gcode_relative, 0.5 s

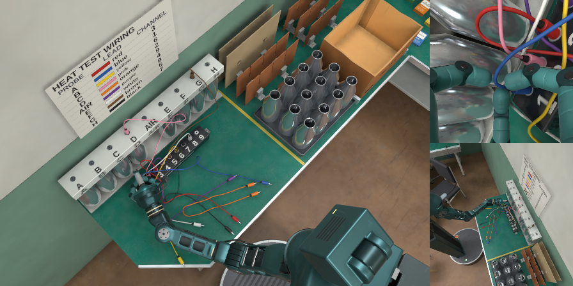R 683 -19 79, 78 -42 -45, -40 22 -89, 14, tips 0 -21 137, 11 6 135, -11 6 135. Base. Camera 204 224 1505, 21 -33 -92, -84 -54 1

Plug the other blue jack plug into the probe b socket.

G91 G1 X-45.4 Y24.5 Z40.0 A0.0 B0.0 C0.0 S26.0
M100 (thumb) 0.0 -1.0 0.5
M100 (index) -1.0 -0.7 0.0
M100 (middle) 0.4 -0.7 -0.2
